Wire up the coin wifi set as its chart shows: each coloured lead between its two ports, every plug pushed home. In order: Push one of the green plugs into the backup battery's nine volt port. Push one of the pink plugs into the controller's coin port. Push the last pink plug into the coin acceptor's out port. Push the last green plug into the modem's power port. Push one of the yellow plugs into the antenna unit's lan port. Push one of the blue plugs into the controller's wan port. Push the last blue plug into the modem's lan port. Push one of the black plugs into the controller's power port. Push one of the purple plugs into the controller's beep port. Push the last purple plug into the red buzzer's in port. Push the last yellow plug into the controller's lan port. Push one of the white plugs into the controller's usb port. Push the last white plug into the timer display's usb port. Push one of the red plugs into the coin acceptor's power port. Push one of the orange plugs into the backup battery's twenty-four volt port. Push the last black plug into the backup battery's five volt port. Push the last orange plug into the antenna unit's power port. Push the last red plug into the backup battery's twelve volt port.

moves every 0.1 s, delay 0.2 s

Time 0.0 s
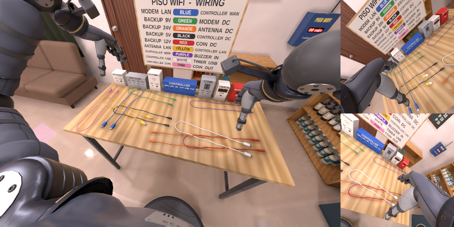C547 R558564311500600500538500593096t515488623i521606624m504606625r487607622l472604602e622527256 L451547357500600500462500407096t515512623i521394624m504394625r487393622l472396602e385548305 E521547

hold
R500497500 L500497500
R500491500e500491500 L500491500e500491500
R500483500e500483500 L500483500e499482499
R500477499e500478500 L500476499e500478501
R500474499e500477500 L500474499e502478502
R500475500e500476500 L500476500e501478502
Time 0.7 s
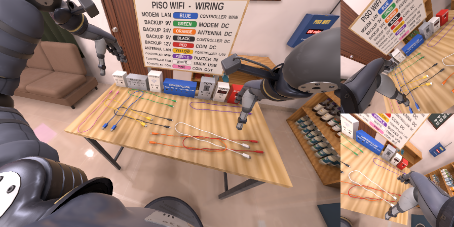C547 R558564311500600500538500593096t515488623i521606624m504606625r487607622l472604602e622528256 L451546357500600500462500407096t515512623i521394624m504394625r487393622l472396602e386548305 E521547

R500476500e500477500 L500477500e500477500
R500478500e500478500 L500477500e500477500
R500479500e500478500 L500478500e500478500
R500481500e500479500 L500481500e499479499
R500487500e501483500 L501487500e497482496
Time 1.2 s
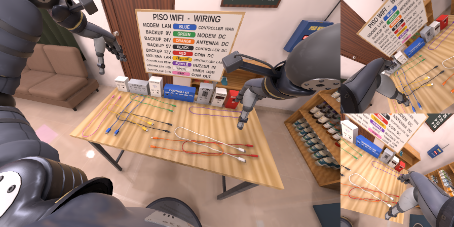C547 R558563311500600500538500593096t515488623i521606624m504606625r487607622l472604602e622527256 L451545357500600500462500407096t515512623i521394624m504394625r487393622l472396602e386548306 E521547

R500495500
hold
hold
L500499500
hold
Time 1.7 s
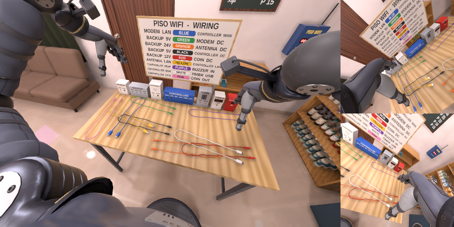C547 R558564311500600500538500593096t515488623i521606624m504606625r487607622l472604602e622527256 L451547357500600500462500407096t515512623i521394624m504394625r487393622l472396602e385547305 E521547

hold
Li499500500m500510500r500504501
Li497500500m500534493r500524499l501512505
Li495500500m501555471r501558481l504543504
Li495500500m502548457r502559455l507562480
Lm502525462r503536450l505549456
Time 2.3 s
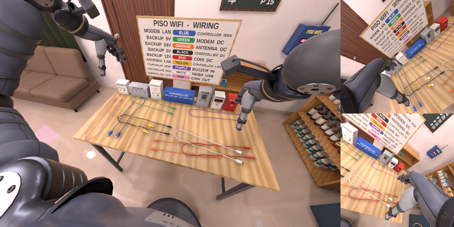C547 R558564311500600500538500593096t515488623i521606624m504606625r487607622l472604602e622527256 L451547357500600500462500407090t515512623i519394624m504419622r487411622l473404606e385547305 E521547

Lm501507481r501510469l502520458
Lm500502493r501501490l500501477
Lm500500495r500500498l501500495
Lm500500496r500499495l501500497
Lr500499496
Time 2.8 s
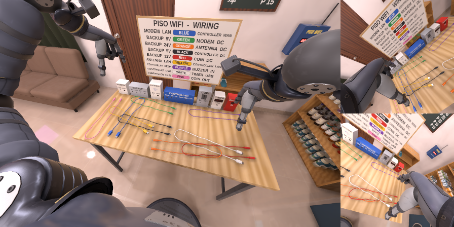C547 R558564311500600500538500593096t515488623i521606624m504606625r487607622l472604602e622527256 L451547357500600500462500407072t515512623i515395624m506457578r490461571l478461562e385547305 E521547

hold
hold
hold
L499502500500500501500
L498505500500501503500
L497509500501502506500
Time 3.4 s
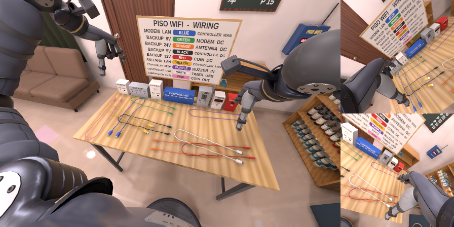C547 R558564311500600500538500593096t515488623i521606624m504606625r487607622l472604602e622527256 L451547357500600500462500407072t515512623i515395624m506456574r490460567l479461560e385547305 E521547

L496512501501503510500
L494516501501505513500
L493519501500506515500
L490523500500507517500e499500498
L488525499500508520500e499499498
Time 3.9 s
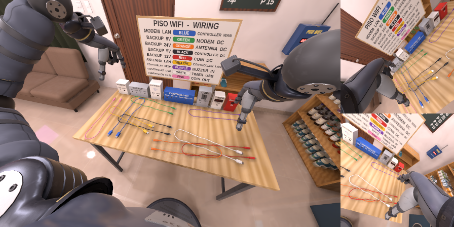C547 R558564311500600500538500593096t515488623i521606624m504606625r487607622l472604602e622527256 L448553358484599502457495410072t515512623i515395624m506456574r490460567l479461560e386548305 E521547

L486526498500510523500e500500499
L486527498500512525500e500500499
L485527498499513527500
L484526498499515529500
L484525499500517530500
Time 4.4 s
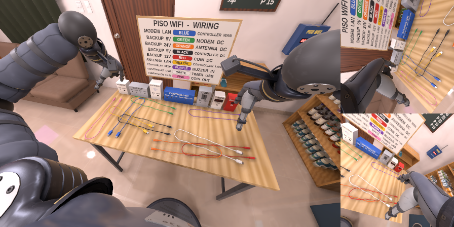C547 R558564311500600500538500593096t515488623i521606624m504606625r487607622l472604602e622527256 L439568358443581510447472420072t515512623i515395624m506456574r490460567l479461560e385549304 E521547

L487521503502518529500e497502496
L493514509506519525500e498499496
L501505517512519519500
L510496524517520513500
L519486530521521508500
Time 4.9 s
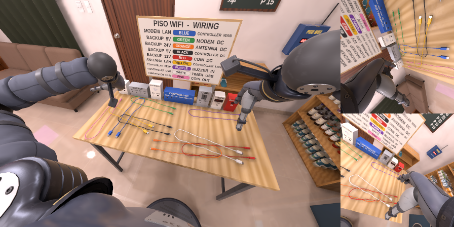C547 R558564311500600500538500593096t515488623i521606624m504606625r487607622l472604602e622527256 L433575363419544539442452434072t515512623i515395624m506456574r490460567l479461560e384550303 E521547

L526476533525522503500
L532467532528524500500
L536460526528525499500
L538455519528526500500
L540454511527527502500
